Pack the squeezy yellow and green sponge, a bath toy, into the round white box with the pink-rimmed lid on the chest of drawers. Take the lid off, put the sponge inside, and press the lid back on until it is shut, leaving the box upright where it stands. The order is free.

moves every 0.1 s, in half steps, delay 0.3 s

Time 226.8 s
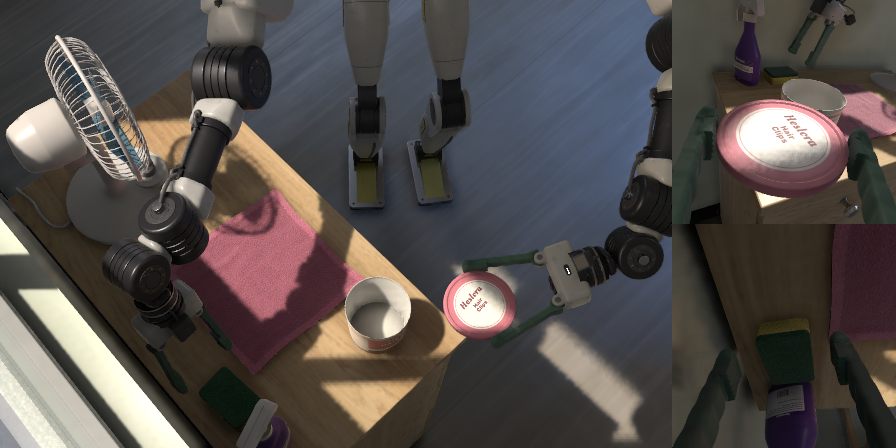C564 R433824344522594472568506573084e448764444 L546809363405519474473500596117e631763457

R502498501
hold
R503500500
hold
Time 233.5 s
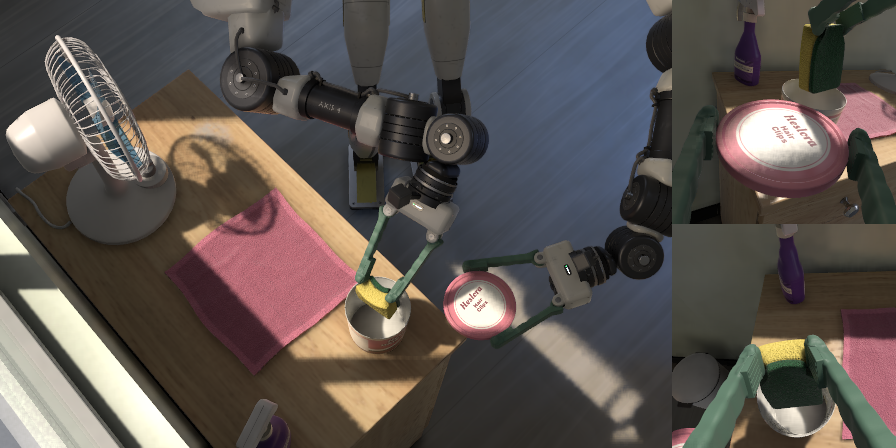C564 R505790363454562437419500559039e459771447 L546809363405519474473500596117e632763457

R500556500
R500556500
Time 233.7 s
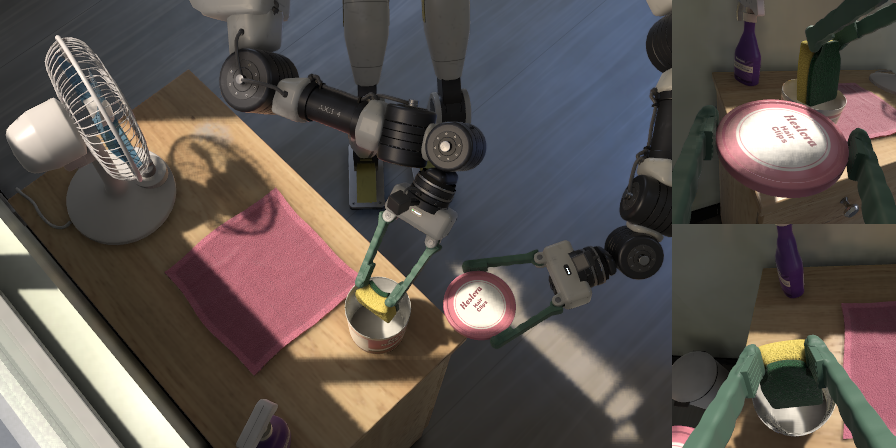C564 R505796363454562437419500559039e459773448 L546809363405519474473500596117e632763457

R502554501
R502542501
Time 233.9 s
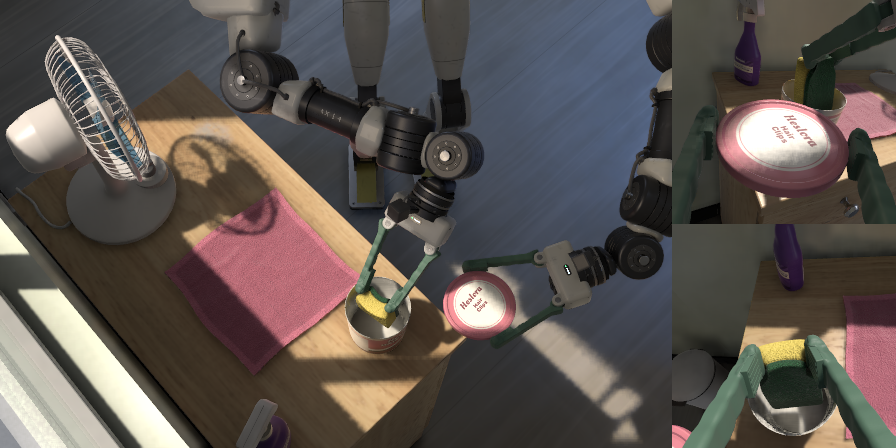C564 R505802363454562437419500559039e459774449 L546809363405519474473500596117e632763457

R502528501500500500532
R500514500
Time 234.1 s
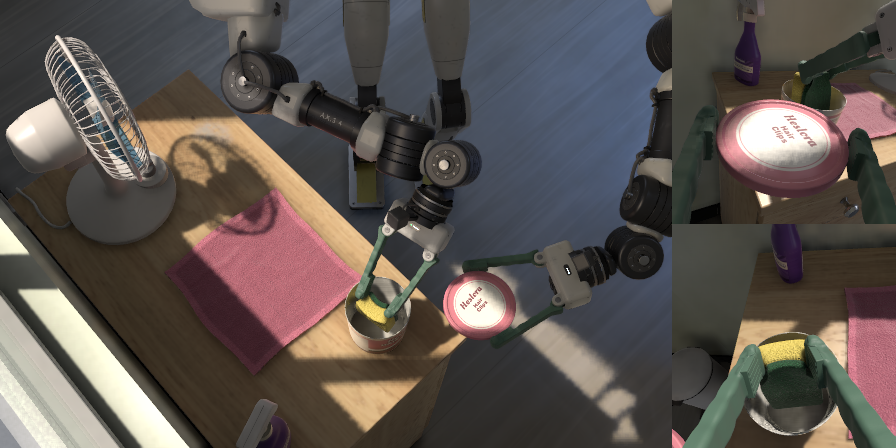C564 R505809363454562437419500559039e458776450 L546809363405519474473500596117e632763457

hold
hold
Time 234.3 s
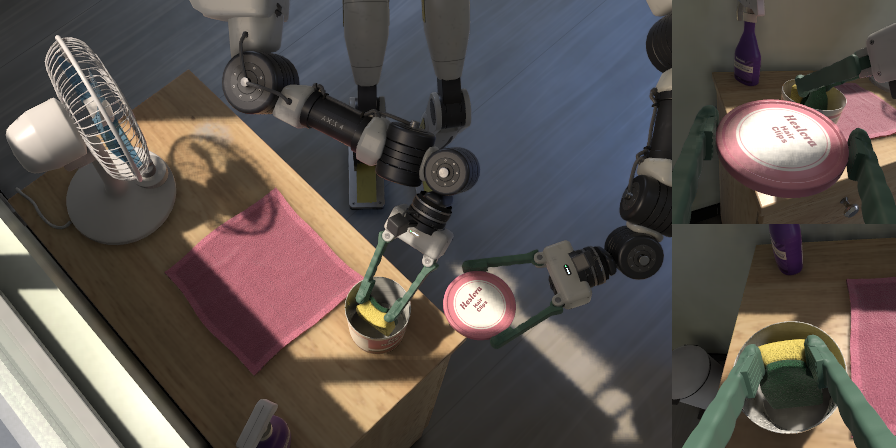C564 R505813363454562437419500559039e459777451 L546809363405519474473500596117e632763457

hold
hold
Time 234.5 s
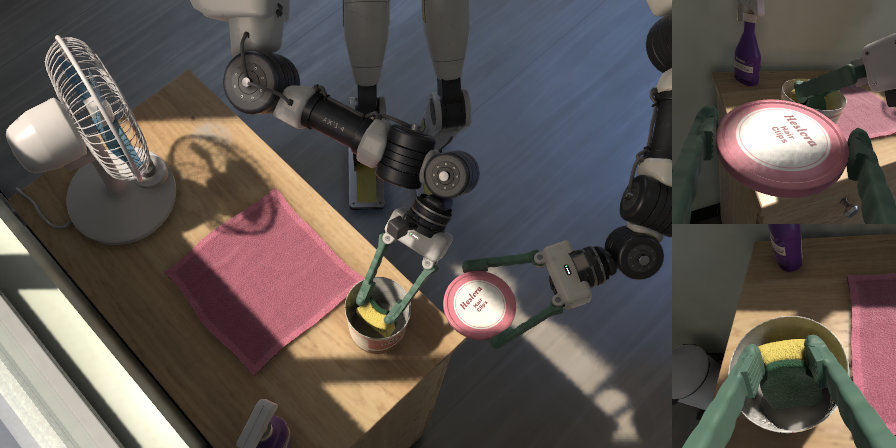C564 R505815363454562437419500559040e459777451 L546809363405519474473500596117e632763457

hold
hold
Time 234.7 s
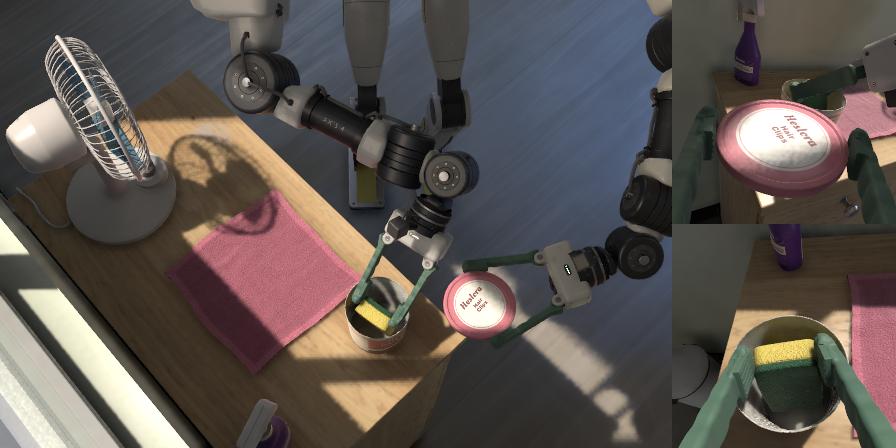C564 R505815363454562437419500559063e459777451 L546809363405519474473500596117e632763457

hold
hold
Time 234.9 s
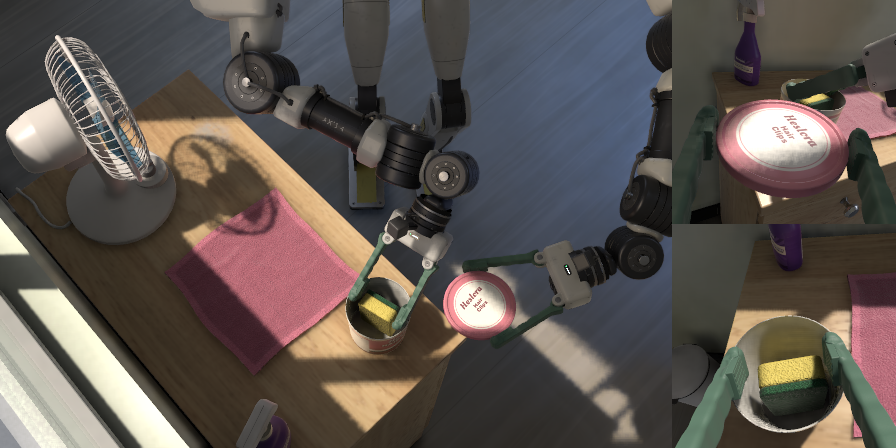C564 R505815363454562437419500559071e459777451 L546809363405519474473500596117e632763457

hold
R500492500
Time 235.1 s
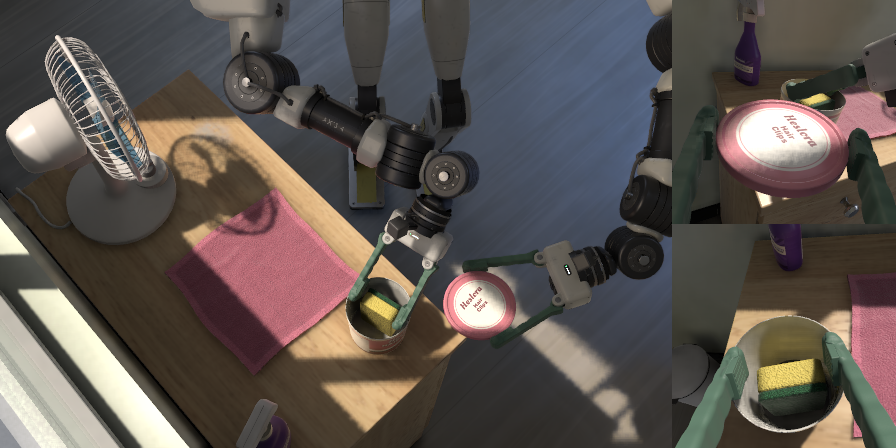C564 R505815363454562437419500559071e459777451 L546809363405519474473500596117e632763457

R500482500
R500470500
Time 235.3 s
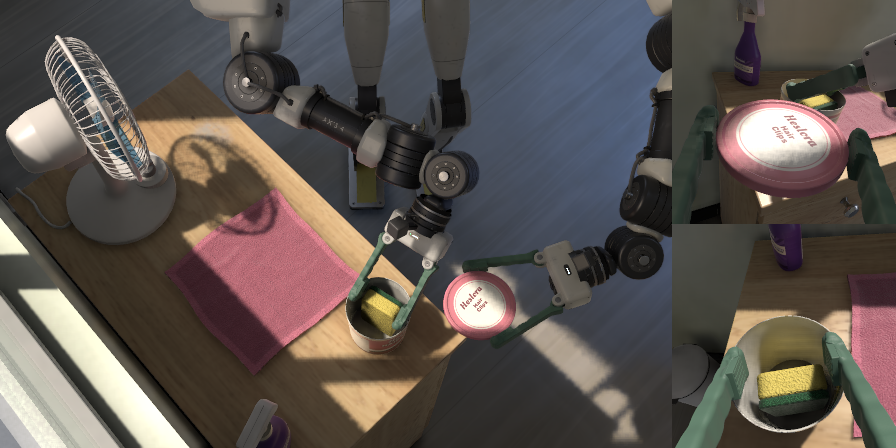C564 R505815363454562437419500559071e459777451 L546809363405519474473500596117e632763457

R500462500
R500464497
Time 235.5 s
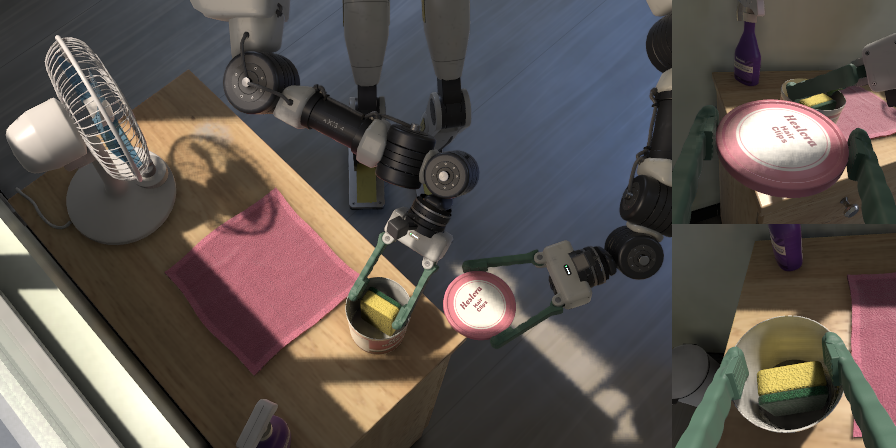C564 R505815363454562437419500559071e459777451 L546809363405519474473500596117e632763457

R500476500
R500488500
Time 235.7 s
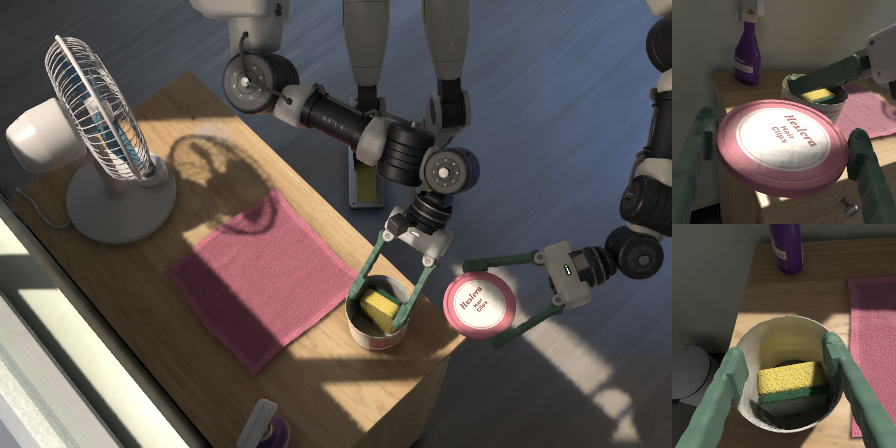C564 R505812363454562437419500559071e459777451 L546809363405519474473500596117e632763457

hold
hold
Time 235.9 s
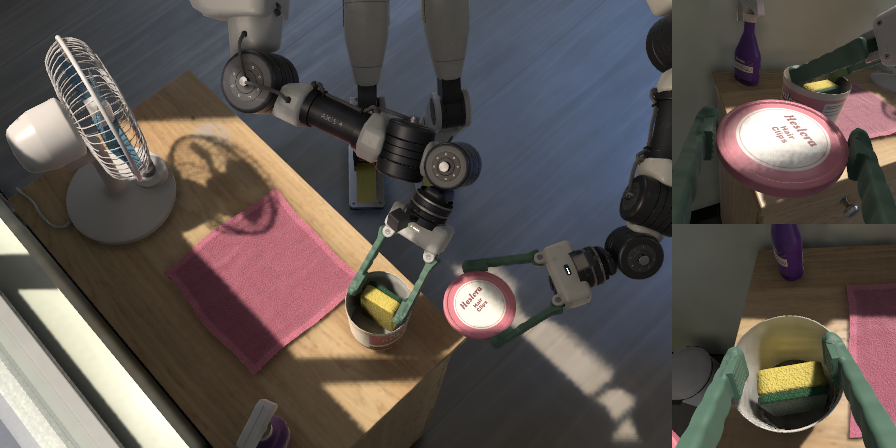C564 R505808363454562437419500559071e459776450 L546809363405519474473500596117e632763457

hold
R500512500
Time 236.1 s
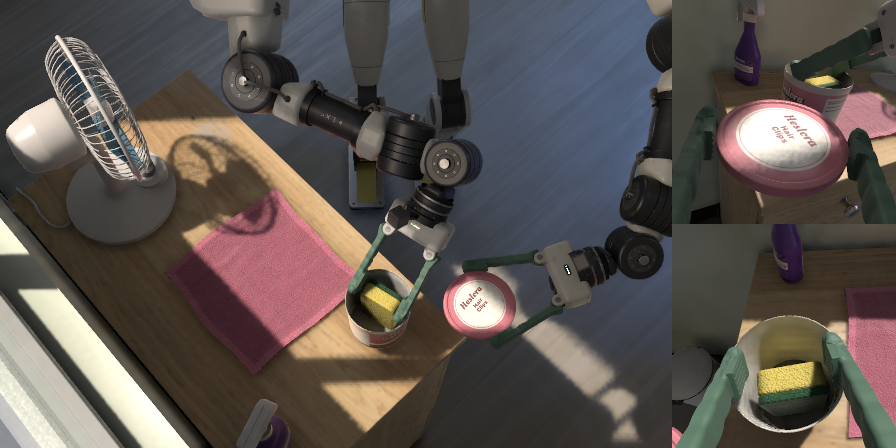C564 R505806363454562437419500559071e459775450 L546809363405519474473500596117e632763457

R500522500
R500530500
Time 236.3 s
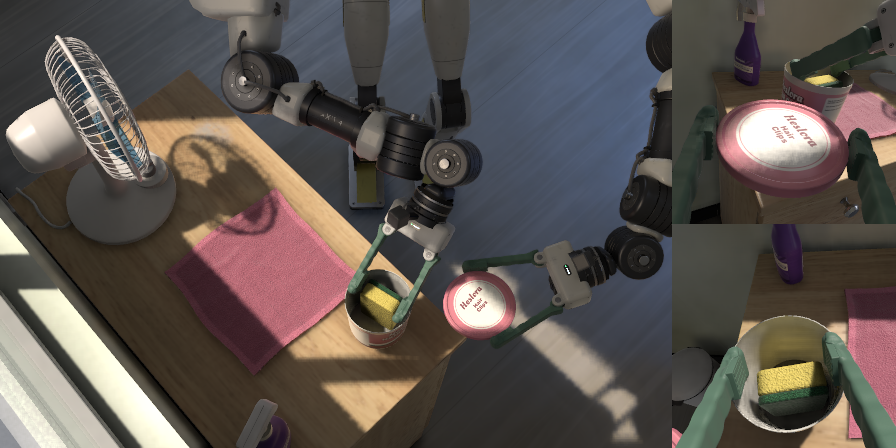C564 R505806363454562437419500559071e459775450 L546809363405519474473500596117e632763457

R500532500
R502532501
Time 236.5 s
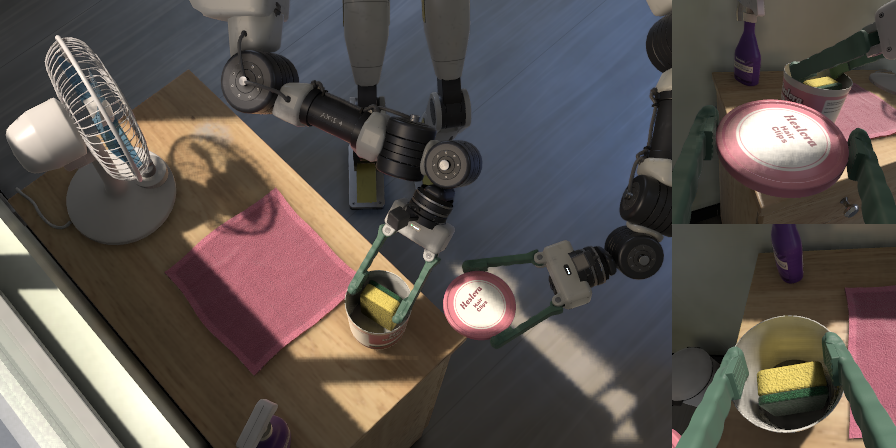C564 R505808363454562437419500559071e459775450 L546809363405519474473500596117e632763457

R500526500
R500514500
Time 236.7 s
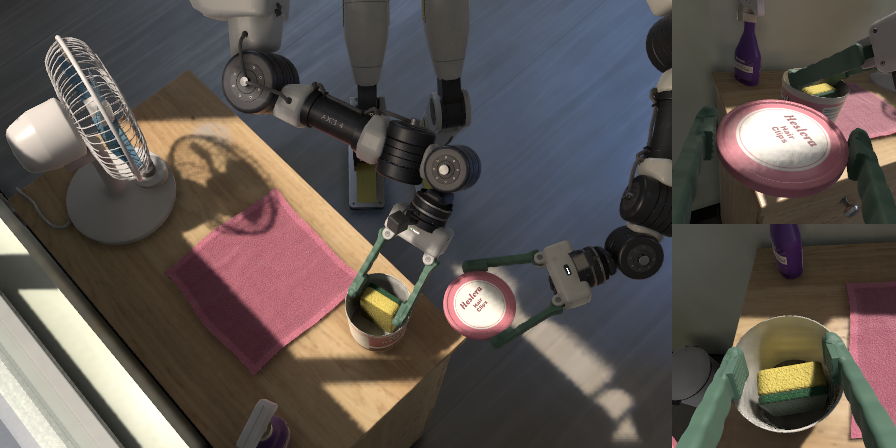C564 R505811363454562437419500559071e459776450 L546809363405519474473500596117e632763457

hold
hold
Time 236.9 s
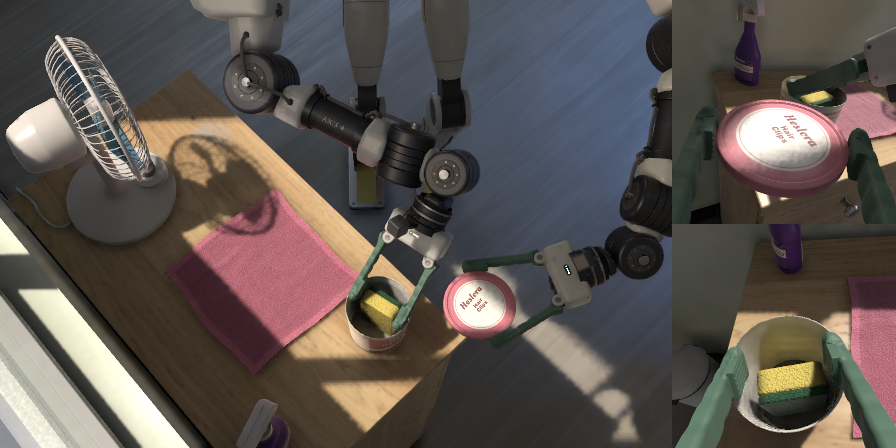C564 R505814363454562437419500559071e459777451 L546809363405519474473500596117e632763457

R500502500500498500495
hold
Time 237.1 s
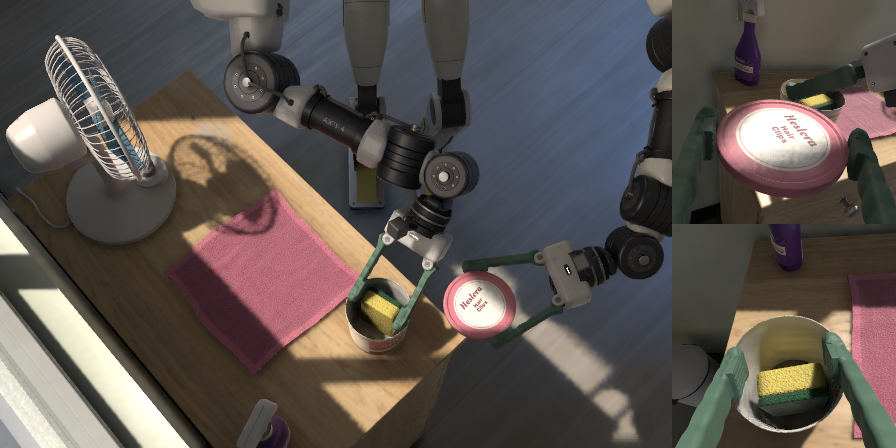C564 R505815363454562437419500559071e459777451 L546809363405519474473500596117e632763457

hold
hold
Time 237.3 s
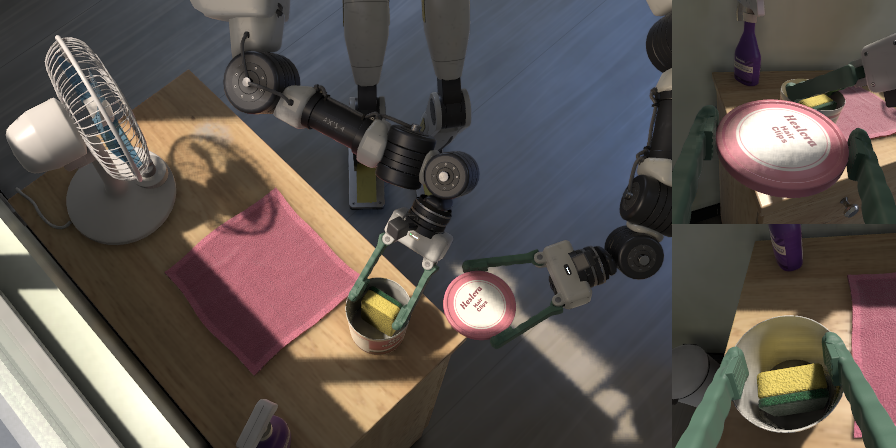C564 R505815363454562437419500559071e459777451 L546809363405519474473500596117e632763457

hold
hold
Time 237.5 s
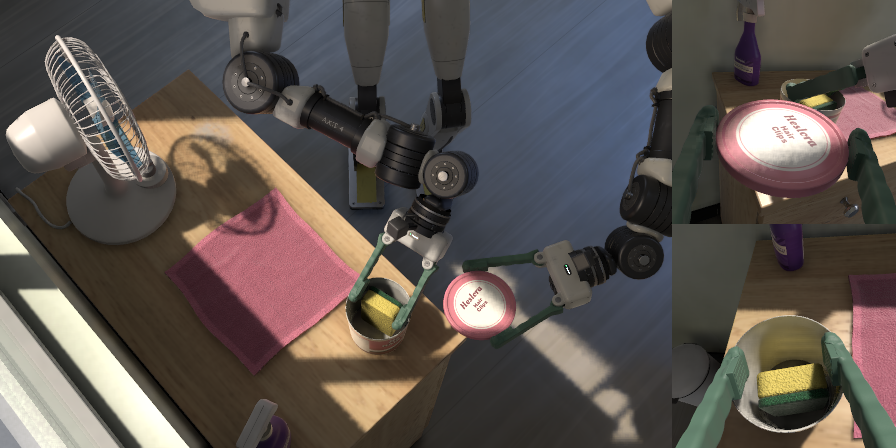C564 R505816363454562436419500558066e459778451 L546809363405519474473500596117e632763457

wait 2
R500496500
R500488500
R500476500
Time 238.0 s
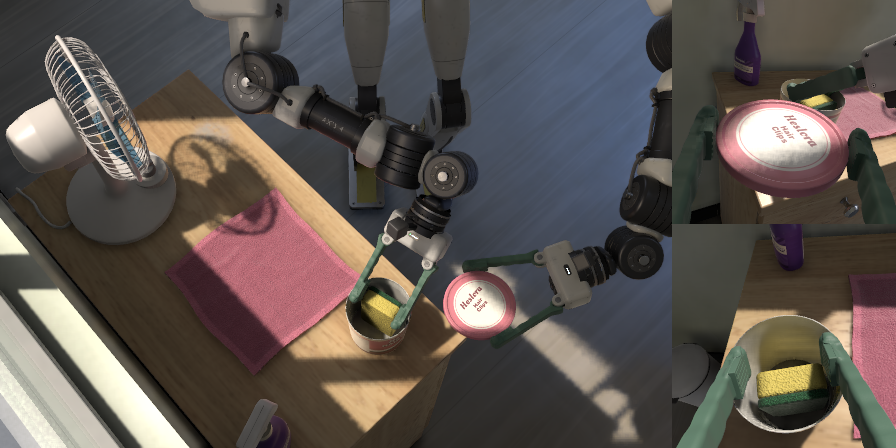C564 R505816363454562436419500558066e459778451 L546809363405519474473500596117e632763457

R500462500
R500460500
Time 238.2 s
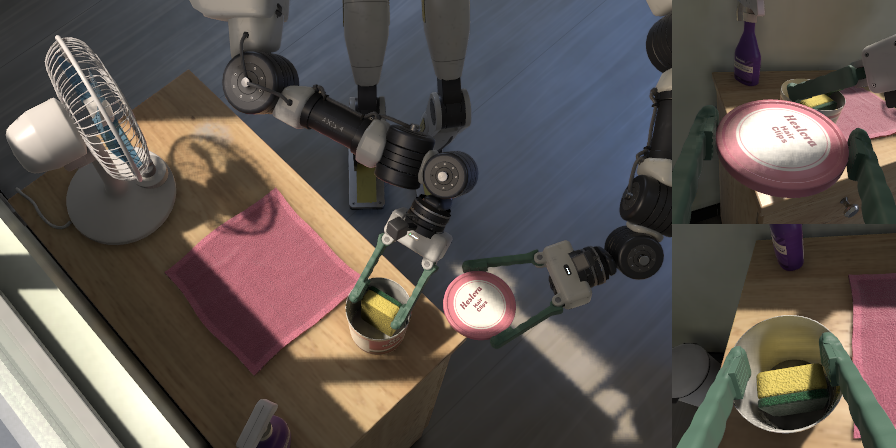C564 R505815363454562436419500558066e459778451 L546809363405519474473500596117e632763457

R500470500
R500484500
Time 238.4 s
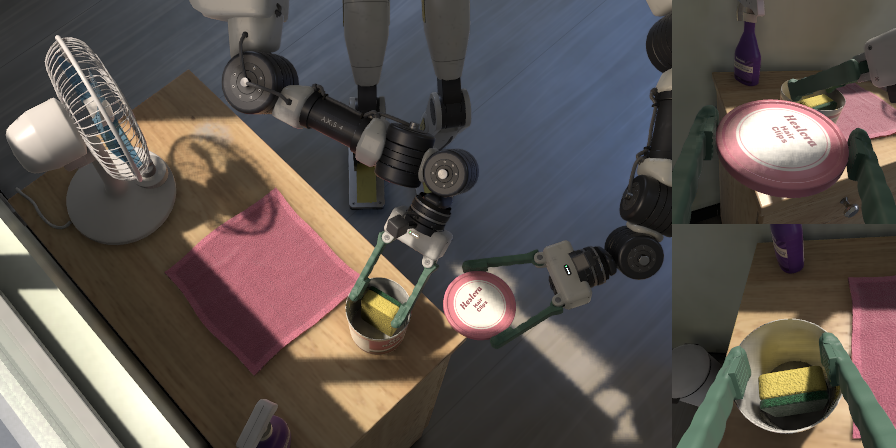C564 R505813363454562436419500558066e458777451 L546809363405519474473500596117e632763457

R500492500
hold
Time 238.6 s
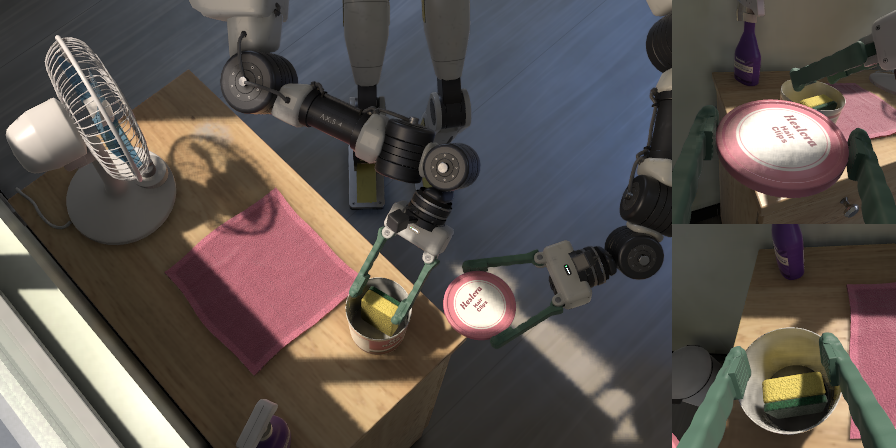C564 R505808363455562436418500558066e458776450 L546809363405519474473500596117e632763457

R500500500
hold
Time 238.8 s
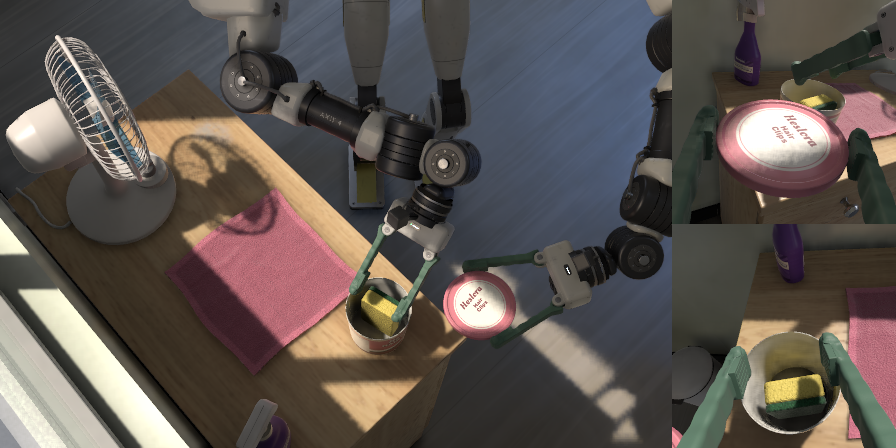C564 R505807363454562436419500558066e458775450 L546809363405519474473500596117e632763457

R498500499500500500464 L496500499
R494498498 L487500500
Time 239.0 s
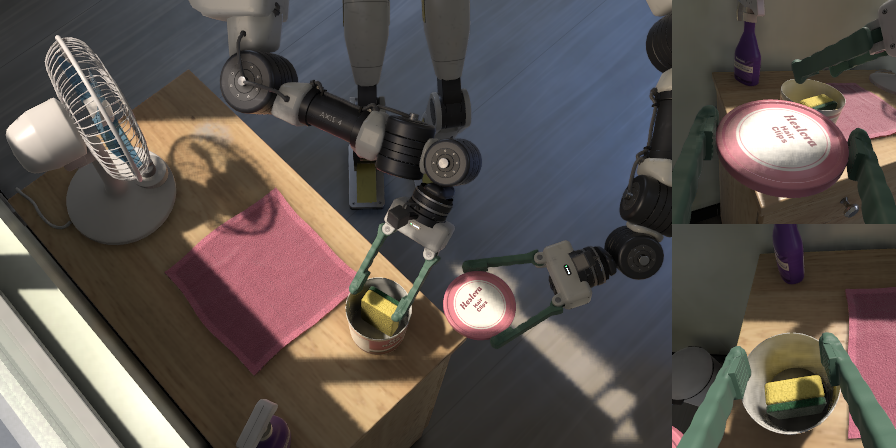C564 R505806363454562436419500558066e458775450 L546809363405519474473500596117e632763457

R487494497 L469498500
R478492498 L448498501
R470488496497500500500 L428500503
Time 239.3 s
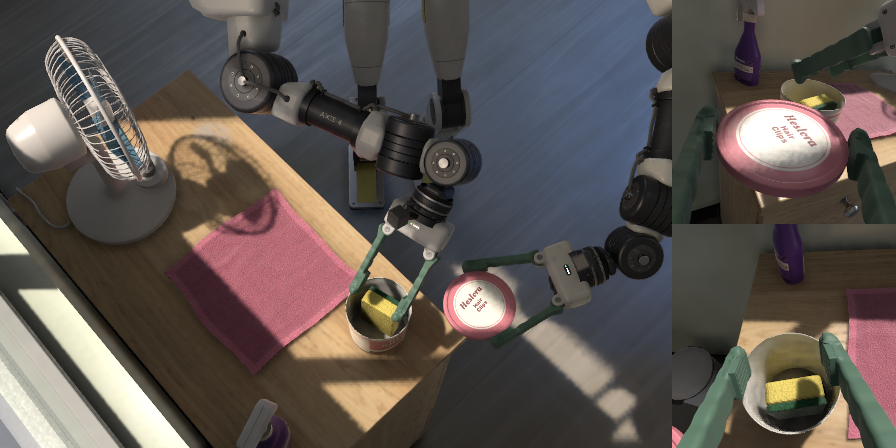C564 R505806363454562436419500558066e458775450 L545809362405519474473500596117e631763457

R458486494 L412502506
R454482493 L402500505
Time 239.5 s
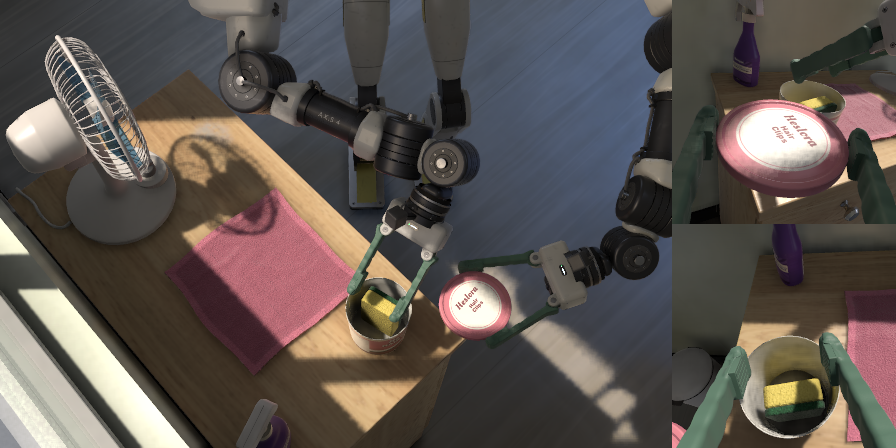C564 R503806363454562436419500558066e457775450 L543809362405519474473500596117e630763457

R451482493499500502500 L401498504
R458482494 L411498502
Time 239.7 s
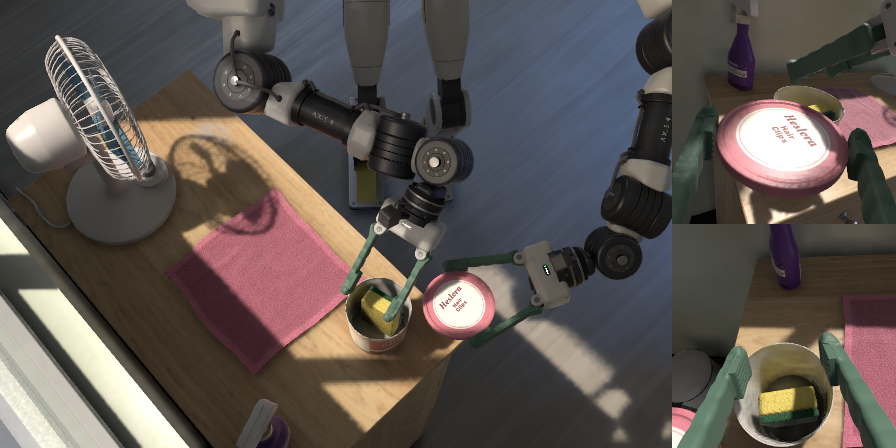C564 R500804362454562436419500558061e454775450 L535809363405519474474500596117e626764456

R465484495499500502500 L422498501
R475488495499502502500 L442498501
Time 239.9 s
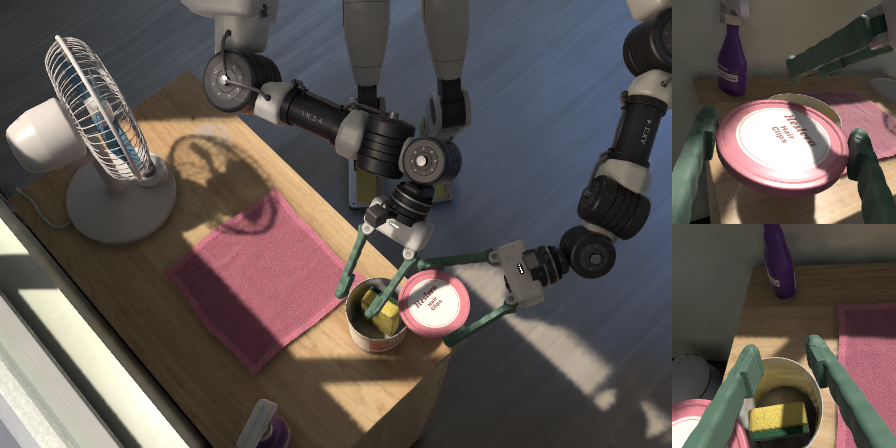C564 R495803362454561435419500558034e450776450 L525809363405519474474500596117e621764455

R487490497 L462498502
R494494498499500502500 L482500500
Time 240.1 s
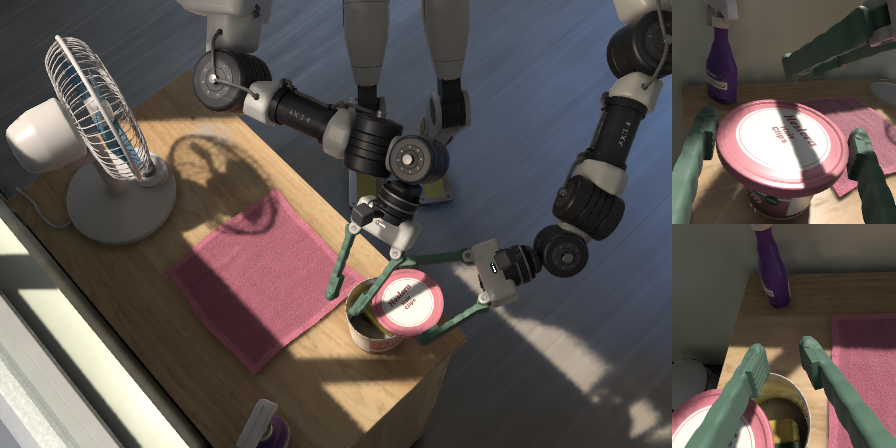C564 R491801361454561435418500558030e446775450 L515809364405519474474500596117e614765454

hold
hold
